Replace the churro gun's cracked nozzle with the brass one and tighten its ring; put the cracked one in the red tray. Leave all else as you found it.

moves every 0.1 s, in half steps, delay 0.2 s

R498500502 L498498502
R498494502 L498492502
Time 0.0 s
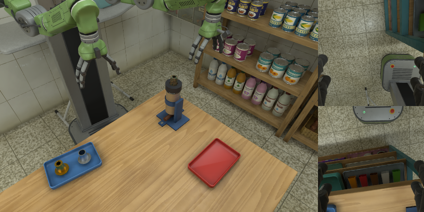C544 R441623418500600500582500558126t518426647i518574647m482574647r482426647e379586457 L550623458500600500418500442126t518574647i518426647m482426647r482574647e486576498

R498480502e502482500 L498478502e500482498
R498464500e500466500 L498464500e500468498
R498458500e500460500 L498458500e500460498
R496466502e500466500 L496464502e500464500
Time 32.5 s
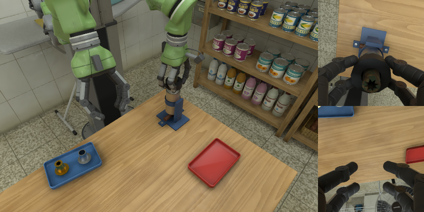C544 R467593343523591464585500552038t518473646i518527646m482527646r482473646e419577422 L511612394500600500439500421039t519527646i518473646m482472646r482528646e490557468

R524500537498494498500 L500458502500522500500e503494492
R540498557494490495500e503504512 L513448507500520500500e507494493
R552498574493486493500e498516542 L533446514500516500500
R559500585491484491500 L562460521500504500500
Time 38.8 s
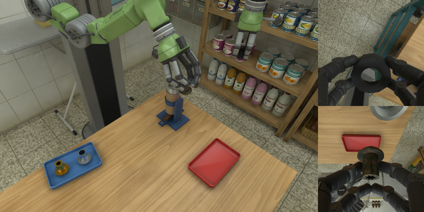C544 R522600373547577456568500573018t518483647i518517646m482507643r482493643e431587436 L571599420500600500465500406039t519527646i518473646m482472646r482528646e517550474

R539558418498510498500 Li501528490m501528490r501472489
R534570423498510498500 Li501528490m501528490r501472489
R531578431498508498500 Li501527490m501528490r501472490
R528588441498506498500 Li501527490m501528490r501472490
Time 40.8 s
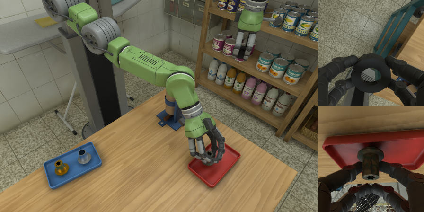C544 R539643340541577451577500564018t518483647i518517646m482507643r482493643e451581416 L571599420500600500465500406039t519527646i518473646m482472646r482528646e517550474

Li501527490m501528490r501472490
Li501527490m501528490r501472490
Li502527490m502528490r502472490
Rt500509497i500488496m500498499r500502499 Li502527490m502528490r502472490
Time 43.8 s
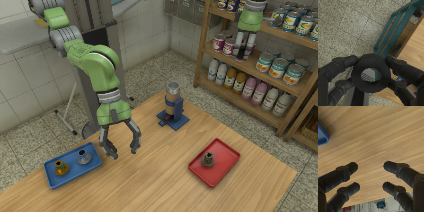C544 R469632341517588455596495526038t518473647i518527647m482526647r482474647e415594432 L571599420500600500465500406039t519527646i518473646m482472646r482528646e517550474

R390494492504522504500 Li502527490m502528490r502472490
R392492493504522504500 Li502527490m502528490r502472490
R392494495503522506500 Li502527490m502528490r502472490
R394496495503522506500 Li502527490m502528490r502472490
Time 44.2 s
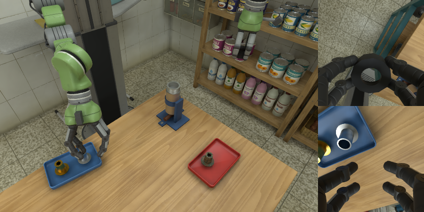C544 R446631339508590456599496511038t518473647i518527647m482526647r482474647e409594434 L571599420500600500465500406039t519527646i518473646m482472646r482528646e517550474

R416512497504518504500 Li502527490m502528490r502472490
R446530496502512502500 Li502527490m502528490r502472490
R472530499500508502500 Li502527490m502528490r502472490
Li502527490m502528490r502472490
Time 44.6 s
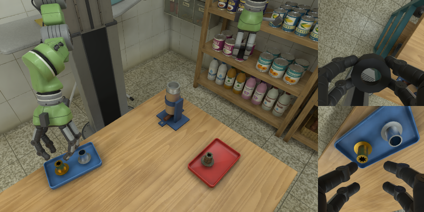C544 R425631338499591458600499496038t518473647i518527647m482526647r482474647e405594436 L571599420500600500465500406039t519527646i518473646m482472646r482528646e517550474

Li502527490m502528490r502472490
Li502527490m502528490r502472490
Li502527490m502528490r502472490
Li502527490m502528490r502472490
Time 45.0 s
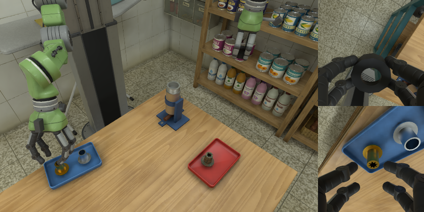C544 R421635337497591458600500492038t518473647i518527647m482526647r482474647e404595437 L571599420500600500465500406039t519527646i518473646m482472646r482528646e517550474

R500504500 Li502527490m502528490r502472490
R501516494 Li502527490m502528490r502472490
R501528490 Li502527490m502528490r502472490
R501534488 Li502527490m502528490r502472490
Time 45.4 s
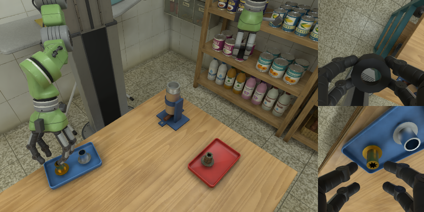C544 R421636337497591458600500492038t518473647i518527647m482526647r482474647e404595437 L571599420500600500465500406039t519527646i518473646m482472646r482528646e517550474

R501532488 Li502527490m502528490r502472490
R499522490 Li502527490m502528490r502472490
R498514496 Li502527490m502528490r502472490
Li502527490m502528490r502472490
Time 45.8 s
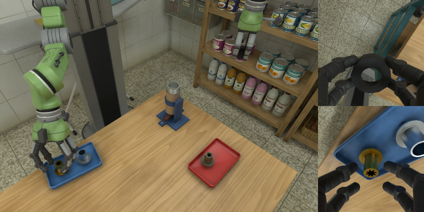C544 R422643334497591458600500492038t518473647i518527647m482526647r482474647e405597435 L571599420500600500465500406039t519527646i518473646m482472646r482528646e517550474

R500500502 Li502527490m502528490r502472490
Li502527490m502528490r502472490
Li502527490m502528490r502472490
Rt500505500i500496500m500496500r500504500 Li502527490m502528490r502472490
Rt500510500i500490500m500490500r500510500 Li502527490m502528490r502472490
Rt500513500i500488500m500488500r500512500 Li502527490m502528490r502472490
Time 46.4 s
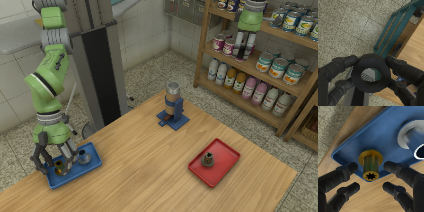C544 R422644334497591458600500492038t518473647i518527647m482526647r482474647e405597434 L571599420500600500465500406039t519527646i518473646m482472646r482528646e517550474

Rt500503499i500497499m500497499r500503499 Li502527490m502528490r502472490
Rt500505497i500492497m500493497r500507497 Li502527490m502528490r502472490
Rt500508496i500488495m500490496r500510496 Li502527490m502528490r502472490
R498496502t500509497i500487496m500489496r500511496 Li502527490m502528490r502472490
